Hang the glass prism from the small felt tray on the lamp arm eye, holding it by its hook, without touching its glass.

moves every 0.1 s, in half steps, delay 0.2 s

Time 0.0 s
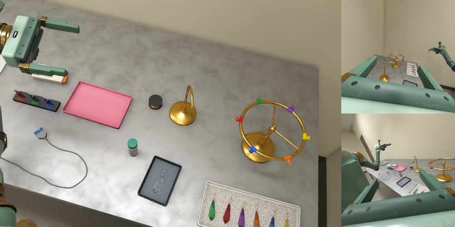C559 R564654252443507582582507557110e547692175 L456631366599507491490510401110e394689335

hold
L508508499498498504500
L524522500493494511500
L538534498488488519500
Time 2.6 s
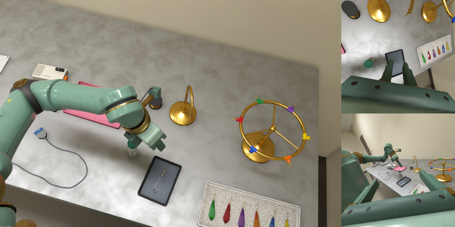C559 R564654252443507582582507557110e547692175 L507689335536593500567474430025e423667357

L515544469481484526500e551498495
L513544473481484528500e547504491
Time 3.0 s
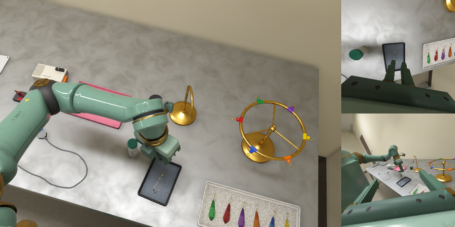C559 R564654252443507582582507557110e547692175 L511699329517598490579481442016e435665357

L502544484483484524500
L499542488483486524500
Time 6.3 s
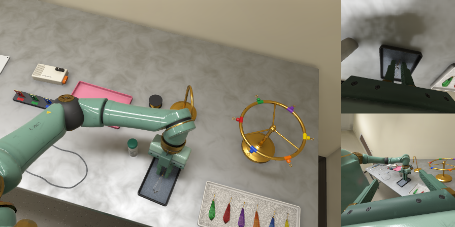C559 R564654252443507582582507557110e547692175 L512723328486594469592500460016e447673350

L500500500500500500500
hold
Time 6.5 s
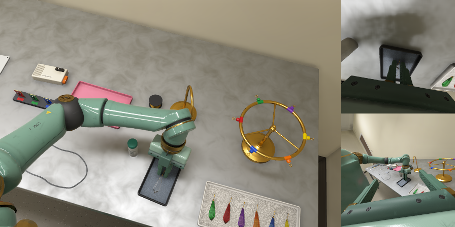C559 R564654252443507582582507557110e547692175 L512723328487594469592500460001e447673350

hold
hold
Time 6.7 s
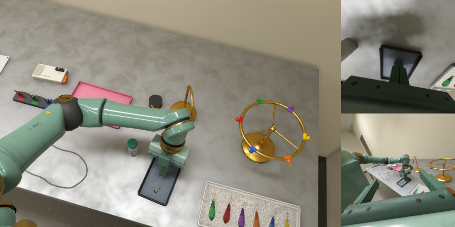C559 R564654252443507582582507557110e547692175 L512723328487594469592500460000e447673350

L498498500500500500510
L498498500500500500508
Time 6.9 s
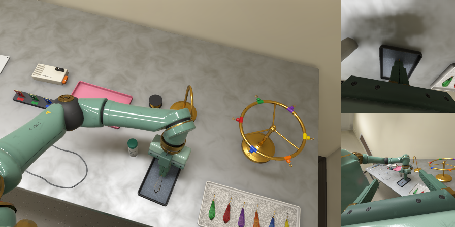C559 R564654252443507582582507557110e547692175 L512723328487594469592500460000e447673350

L500500500
hold
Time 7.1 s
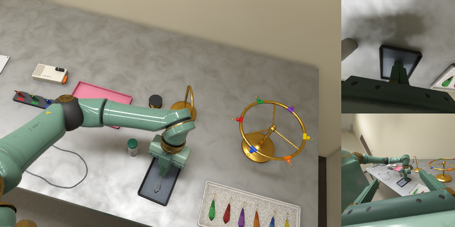C559 R564654252443507582582507557110e547692175 L512723328486594469592500460002e447673350

hold
hold
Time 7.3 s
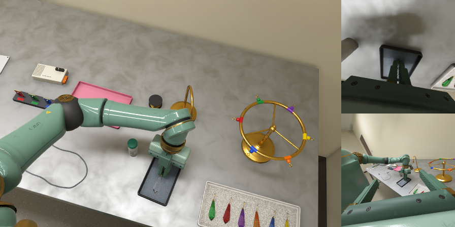C559 R564654252443507582582507557110e547692175 L512723328486594469592500460006e447673350

L498500498
hold
L500500500500500500494
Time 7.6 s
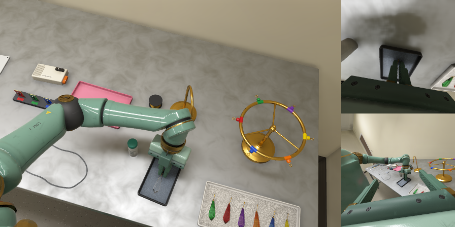C559 R564654252443507582582507557110e547692175 L512723328486594469592500460006e447673350

hold
hold
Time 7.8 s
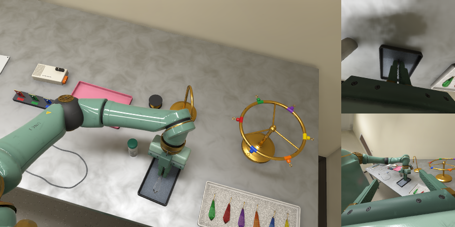C559 R564654252443507582582507557110e547692175 L512723328486594469592500460005e447673350

hold
hold
hold
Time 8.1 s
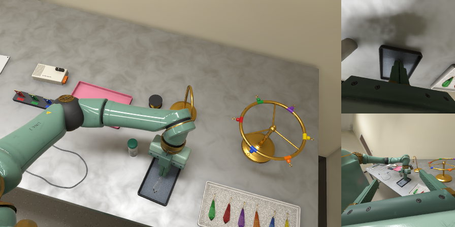C559 R564654252443507582582507557110e547692175 L512723328486594469592500460000e447673350

L498486498506498499500
L498474496512496497500
L497468494521494496500
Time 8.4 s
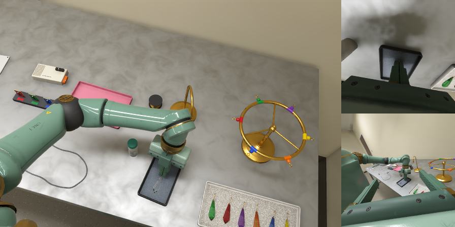C559 R564654252443507582582507557110e547692175 L512723328486594469592500460000e447673350

L497468494528494497500e503472514
L499468492533492495500e509462515
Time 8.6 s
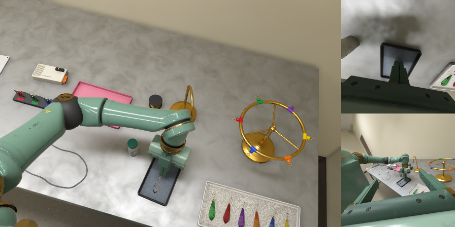C559 R564654252443507582582507557110e547692175 L512721327488596473592501461000e447672351

L499468492533492495500e515458514
L497468492535492496500e521454510
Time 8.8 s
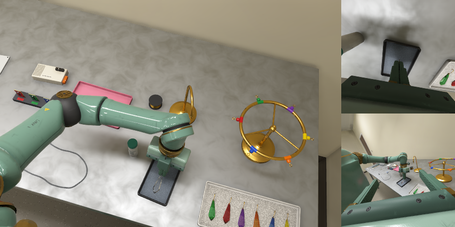C559 R564654252443507582582507557110e547692175 L511717327490598483593504464000e447669352

L499470494535492496500e525452507
L501470494535492496500e532450503
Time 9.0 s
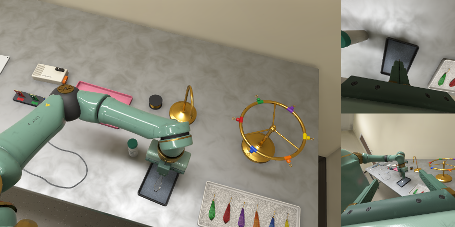C559 R564654252443507582582507557110e547692175 L511714326492600495594506468000e448665354

L501472494533490495500e536450500
L502474496533490495500e541448496
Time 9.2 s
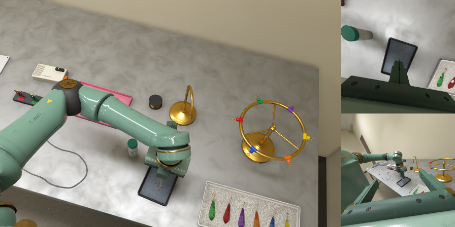C559 R564654252443507582582507557110e547692175 L511711325494599508595508472000e451659354

L502476500535492496500e545446489
L504478500535492496500e548446483
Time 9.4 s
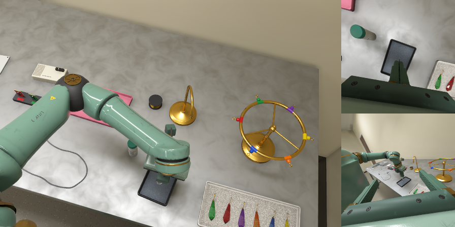C559 R564654252443507582582507557110e547692175 L511708324495598520597510476000e455654355

L506480503535492496500e551446477
L508482505535492496500e551446473
